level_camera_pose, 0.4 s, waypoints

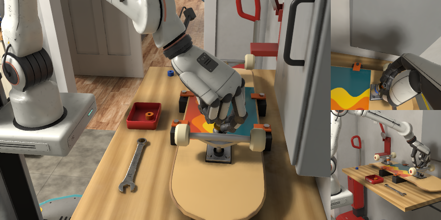R 107 432 699, 7 98 18, 82 4 -57, 19, tips 21 46 176, 34 85 178, 9 87 179, -14 61 80, -31 59 73. Base. Camera 573, -2 50 87, 100 4 0
R527608425507598518582504443019t500500500i500500500m500500500r500500500l500500500 B500500500

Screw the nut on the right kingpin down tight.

R527608424509598520597496476019i500502500m500500499r500497511l501497508
